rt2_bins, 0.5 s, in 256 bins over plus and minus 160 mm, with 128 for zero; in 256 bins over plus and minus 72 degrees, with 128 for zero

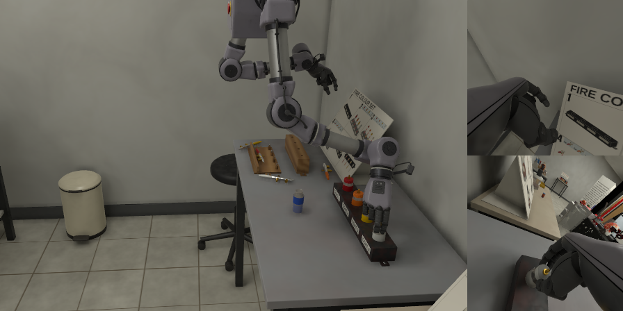R 323 -533 90, 2 -1 -100, -38 -93 0, 23, tips 13 27 124, 22 65 126, 5 65 125, -12 43 56, -28 41 51. L 390 300 253, 36 -30 -88, -64 -77 0, 28, tips 15 -17 125, 23 -76 126, 5 -43 74, -11 -40 66, -27 -38 59. Base. Camera -200 -1620 826, 8 91 -42, 100 -8 1

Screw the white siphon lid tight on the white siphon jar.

0 129 133 127 124 124 94 233 128 128 128 128 128 128 128 128 128 128 128 128 128 128 128 128 128 128 128 128 128 181 128 128 128 128 128 128 128 128 128 128 128 128 128 128 128 128 128 128
